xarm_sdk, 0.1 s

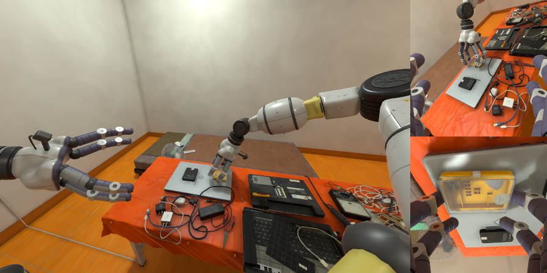R 792 -401 56, 25 28 -93, -75 66 0, 119, tips 29 -75 234, 29 70 234, -29 56 234, -29 -56 234. L 666 48 348, 5 -95 -30, -92 7 -38, 202, tips 29 117 235, 29 -117 234, -29 -117 234, -29 117 234. Camera 192 -38 634, 81 -38 -44, -42 -91 0
right.set_servo_cartesian([792.2, -400.9, 55.9, 180.0, 22.0, -131.2])
right.set_gripper_position(503)
right.move_thumb(29.5, -74.6, 234.3)
right.move_index(29.5, 70.3, 234.3)
right.move_middle(-29.5, 56.5, 234.0)
right.move_ring(-29.5, -56.3, 233.9)
left.set_servo_cartesian([666.0, 47.5, 347.8, -128.3, -61.3, -142.3])
left.set_gripper_position(850)
left.move_thumb(29.5, 116.9, 234.5)
left.move_index(29.5, -116.9, 234.5)
left.move_middle(-29.5, -116.9, 234.5)
left.move_ring(-29.5, 116.9, 234.5)

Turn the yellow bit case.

right.set_servo_cartesian([786.4, -397.0, 54.8, 180.0, 22.0, -123.6])
right.set_gripper_position(443)
right.move_thumb(29.5, -71.9, 234.2)
right.move_index(29.5, 66.8, 234.3)
right.move_middle(-29.5, 63.3, 233.9)
right.move_ring(-29.5, -63.2, 233.9)
left.set_servo_cartesian([666.0, 47.4, 347.7, -128.3, -61.3, -142.3])
